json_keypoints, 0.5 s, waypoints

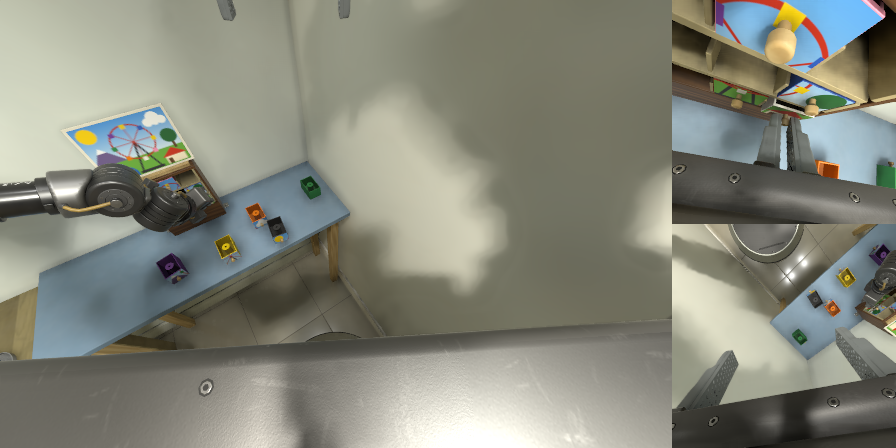R 441 31 570, 0 0 -100, 0 100 0, 110. L 567 373 100, 66 10 -74, 47 -82 31, 8. Base. Camera 120 -4 637, 55 -3 -84, -6 -100 0
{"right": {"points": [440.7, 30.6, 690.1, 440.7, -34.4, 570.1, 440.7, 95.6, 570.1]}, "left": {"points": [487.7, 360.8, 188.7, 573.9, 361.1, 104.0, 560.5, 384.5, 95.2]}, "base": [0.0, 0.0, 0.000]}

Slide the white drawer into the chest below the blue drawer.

{"right": {"points": [440.7, 30.4, 690.2, 440.7, -34.6, 570.2, 440.7, 95.4, 570.2]}, "left": {"points": [492.7, 362.9, 188.2, 581.8, 358.9, 105.4, 562.4, 392.1, 92.8]}}
